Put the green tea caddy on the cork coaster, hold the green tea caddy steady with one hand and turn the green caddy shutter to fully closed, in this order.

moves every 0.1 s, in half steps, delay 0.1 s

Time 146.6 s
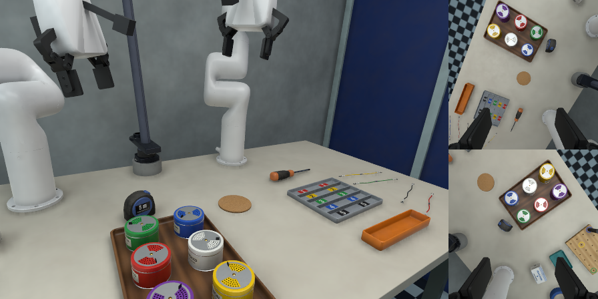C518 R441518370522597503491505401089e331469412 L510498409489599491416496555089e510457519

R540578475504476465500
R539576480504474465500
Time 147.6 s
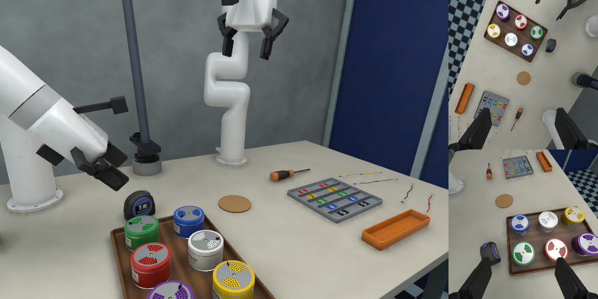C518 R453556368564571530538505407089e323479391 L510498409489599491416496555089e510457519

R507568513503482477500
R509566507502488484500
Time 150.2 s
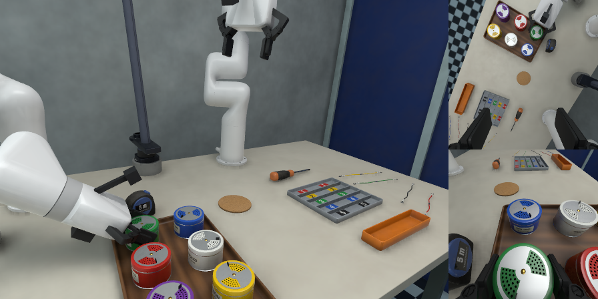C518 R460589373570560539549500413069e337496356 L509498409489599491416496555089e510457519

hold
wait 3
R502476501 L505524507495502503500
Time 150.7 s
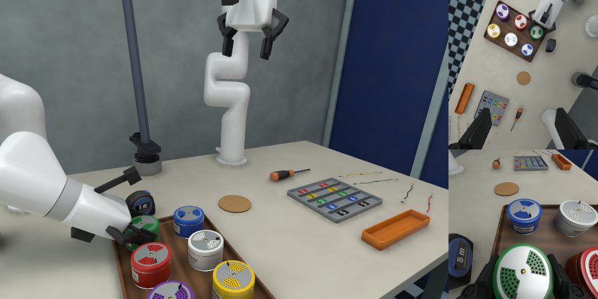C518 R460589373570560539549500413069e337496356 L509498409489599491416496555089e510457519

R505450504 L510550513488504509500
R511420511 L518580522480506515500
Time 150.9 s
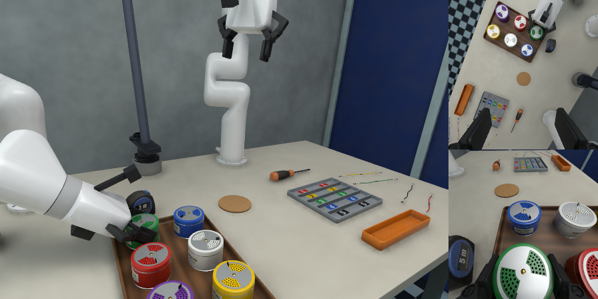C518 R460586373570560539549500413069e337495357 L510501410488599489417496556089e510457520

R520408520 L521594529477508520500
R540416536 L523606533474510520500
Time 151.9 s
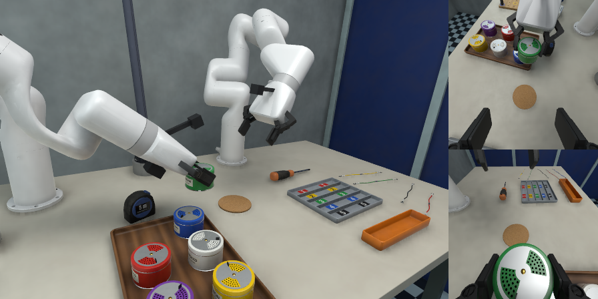C518 R490567400569560541551500414069e366482355 L521552425452576457430496571089e520467545

R564550558 L519594530476506517500e569508480
R553548549 L516580525480506515500e570510476
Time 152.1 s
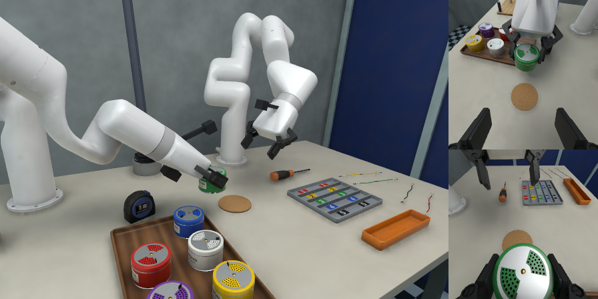C518 R497571406569560541551500414069e380484353 L523562428445568452432497574089e525468544

R545542543 L516570522483506512500
R538536535500500500500 L515556517487504510500
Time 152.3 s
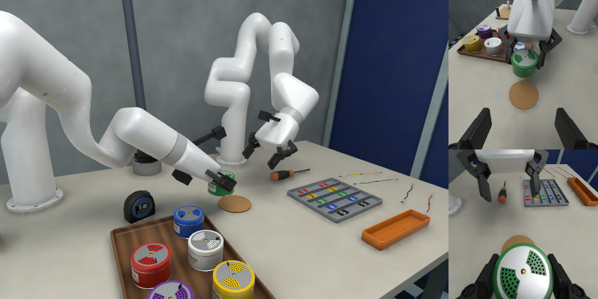C518 R502576411569560540550500414069e391487353 L524570430440562449434498575089e532469541

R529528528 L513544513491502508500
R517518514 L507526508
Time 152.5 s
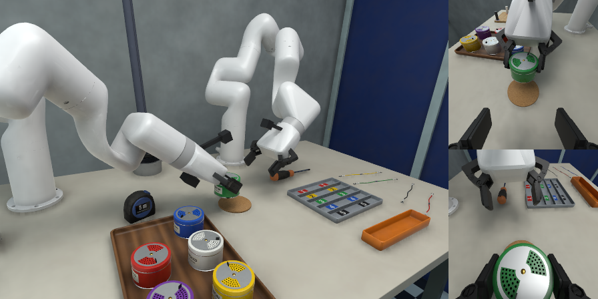C518 R506579415569560541551500414069e399490354 L526575432437557447435499576089e539470539

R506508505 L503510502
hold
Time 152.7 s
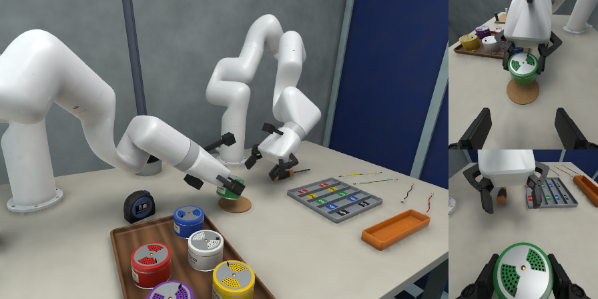C518 R507580416569560541551500414069e402491354 L526577432436556447435500576089e542471538

hold
hold
R503502502501494498500
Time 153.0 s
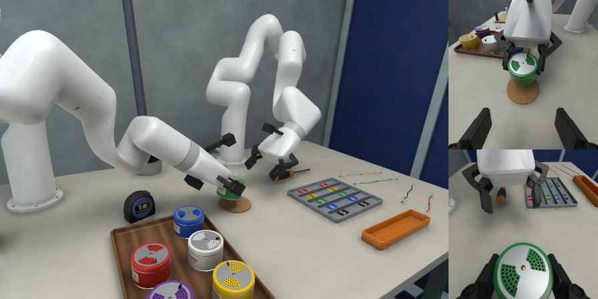C518 R508580416569560541550500414069e403492354 L526577432437556447435499576089e542471537

R505504507502486497500
R508508506505478494500
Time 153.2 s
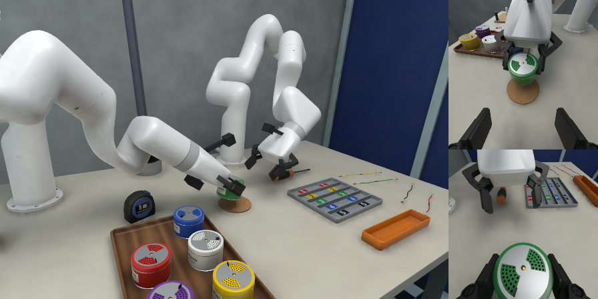C518 R508580416569559542552500414069e403492354 L526577432437556447435499576089e542471537

R508510509508470493500
R507512511509468492500
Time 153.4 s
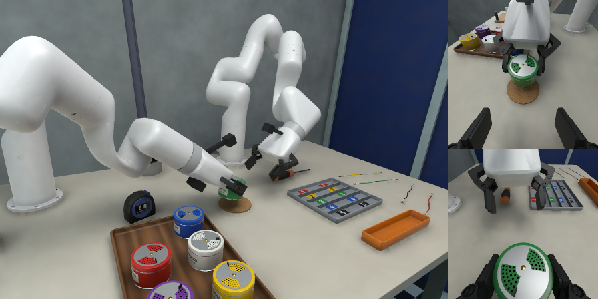C518 R508581417567558547557500418069e401495351 L526577432437556447435499576089e542471537

R508510509509468492500
R505510509508470493500
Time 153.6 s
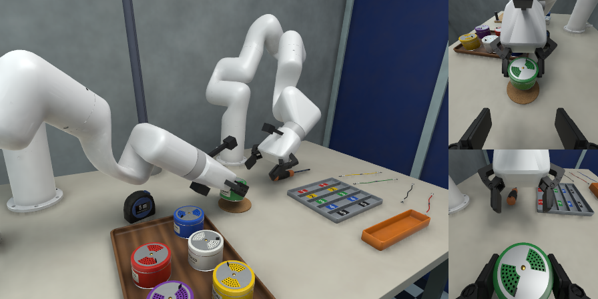C518 R509582418563555555566501424069e399501347 L526577432437556447435499576089e542471537

R508508506505472494500
R505512507505478494500
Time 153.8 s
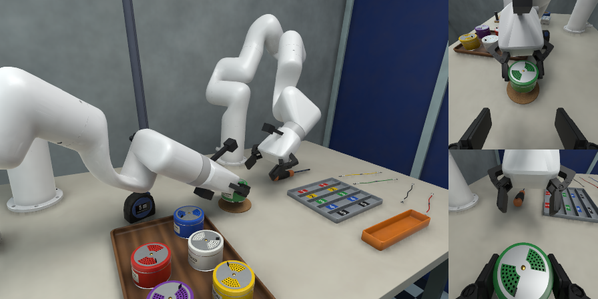C518 R510583419558552563573501432069e398507344 L526577432437556447435499576089e542471537

R505516507504482495500
R501522506
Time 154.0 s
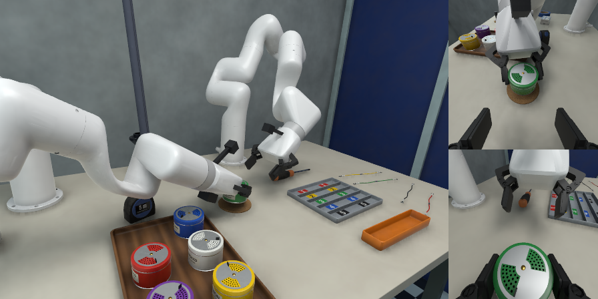C518 R511584420554550568578500438069e397512343 L526577432437556447435499576089e542471537

R502522501501496498521
R499516502
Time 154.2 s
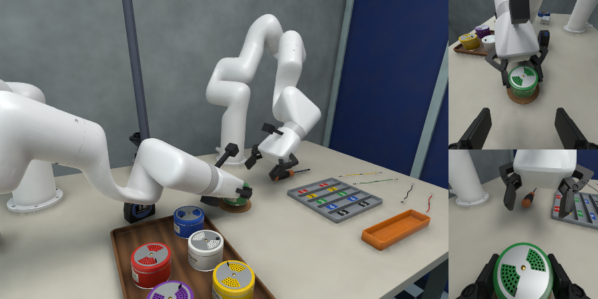C518 R511586420552549571581500441069e397515342 L526577432437556447435499576089e542471537

hold
R502500501500500500500
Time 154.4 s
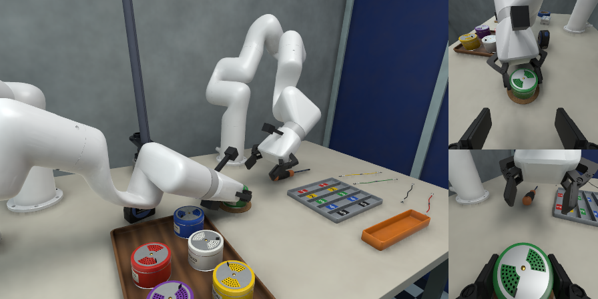C518 R511589420551548571581500441072e398517342 L526577432437556447435499576089e542471537

hold
hold
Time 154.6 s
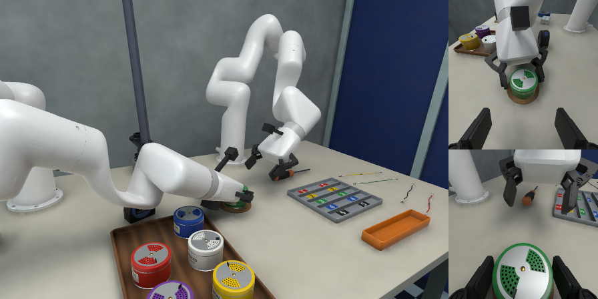C518 R511588420551548571581500441086e398517342 L526577432437556447435499576089e542471537

hold
hold
R495482493 L483514486498500499492
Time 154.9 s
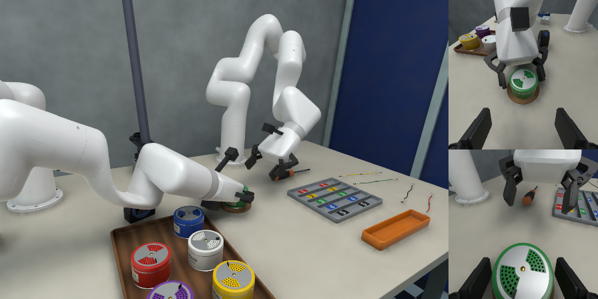C518 R511589420551548571581500441089e398517342 L526577432437556447435499576089e542471537

R490466484 L467528471
R487450477 L450540461
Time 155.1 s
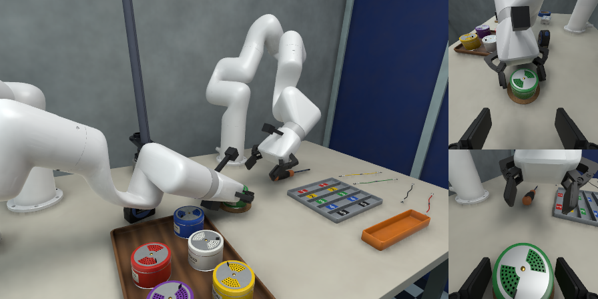C518 R511588420551548571581500442089e397516342 L526578431437556446435500576089e544472537

R483448479500500500460 L450544456500500500500
R484448485500500500460 L450544461
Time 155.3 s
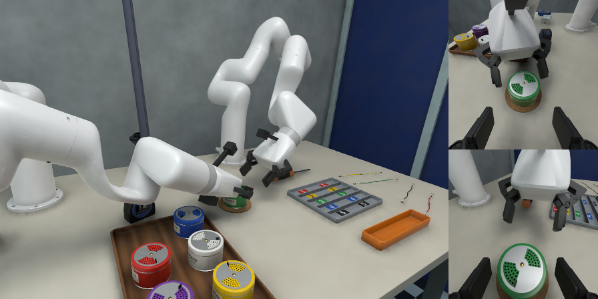C518 R509583418552548571581500441089e394513342 L521582428437556446435500576081e552475533

R486458489499500502460 L456538465
R487466495499500502460 L465530473
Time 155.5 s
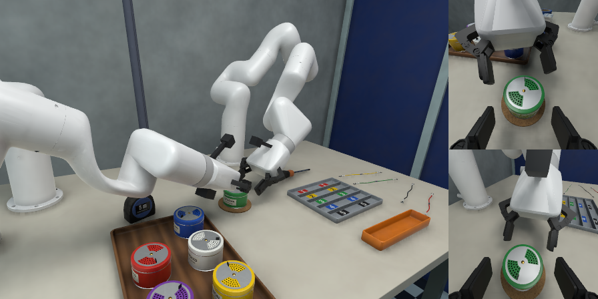C518 R508578416552548570581499441086e390510341 L516586424436555447436500577081e561481528

R488472496499502502460 L475524480501498498460
R486484499498504503460 L487514490501498498460
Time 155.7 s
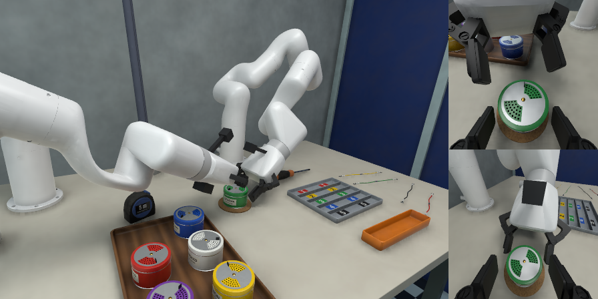C518 R506574415552549570581499441070e388507342 L512589421436555447436500577081e567487523

R486492502493506505460 L495506496501500498460
R485500503493506505460 L498500499500500500460
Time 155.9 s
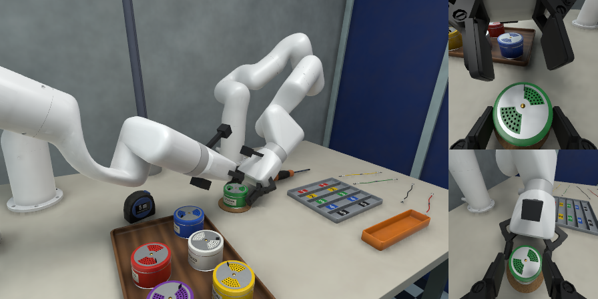C518 R505572415552550569580500440052e386504343 L511591420436556447435500576080e570490521

R489504501495506503460 L500498500500500500460
R490508503496504505466 L500500500500500500490
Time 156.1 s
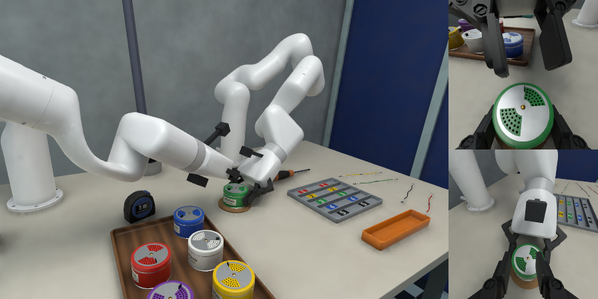C518 R504572415553553567579500438034e386500344 L510591419436556447436500577070e570490521

R492506504495504503500 L500500500500500500490
R495504503 L500500500500500500490
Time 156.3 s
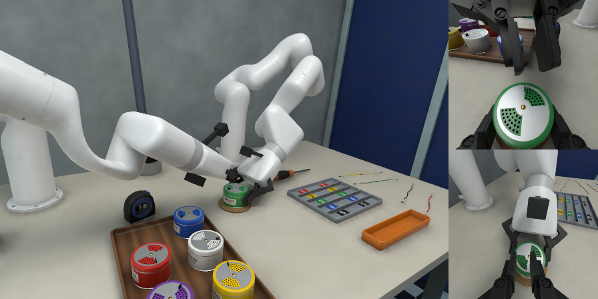C518 R503573416553554565577500437016e386499345 L510591420436556447436500576069e570490521

hold
hold
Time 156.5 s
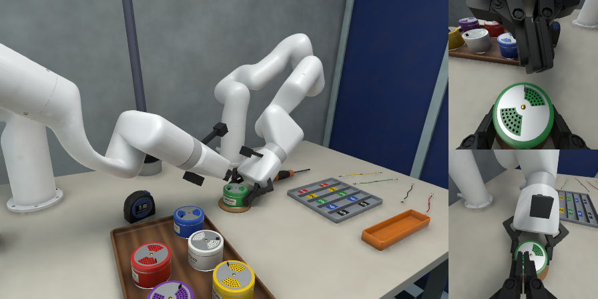C518 R502573416553556564577500436000e387497346 L510591419436556447435500576069e570490521

hold
hold
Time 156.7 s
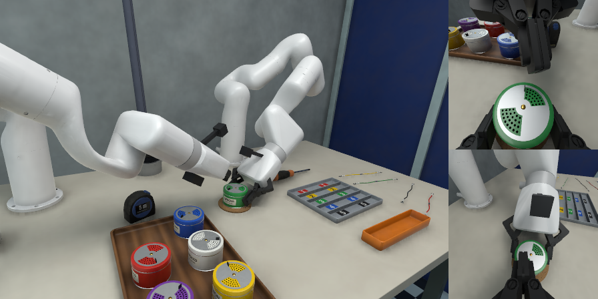C518 R502573416553556564577500436000e387497346 L510591420436556447436500576069e570490521

hold
R507512508 L501500498
R510524513 L501502498
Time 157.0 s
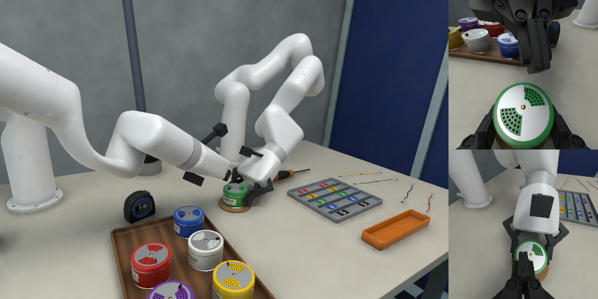C518 R502573416553556564577500436000e387497346 L510591420436556447436500576069e570490521

R507528513
R505524504
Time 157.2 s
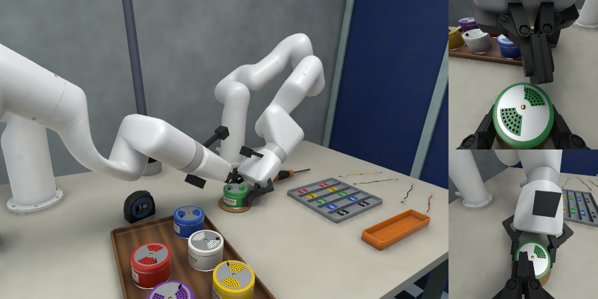C518 R503576418553556564577500436000e389498346 L510591419436556447436500577069e570490521

R501518498
R501510498
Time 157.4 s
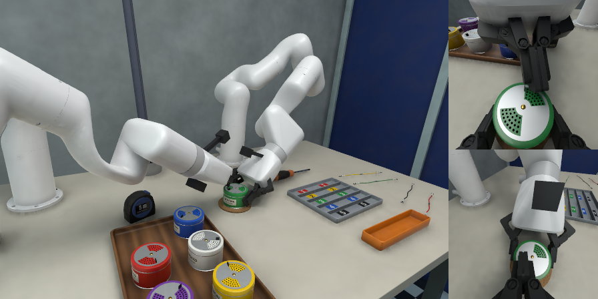C518 R504578418553556564577500436000e391500345 L510591419436556447436500577069e570490521

R504504488
R508500483
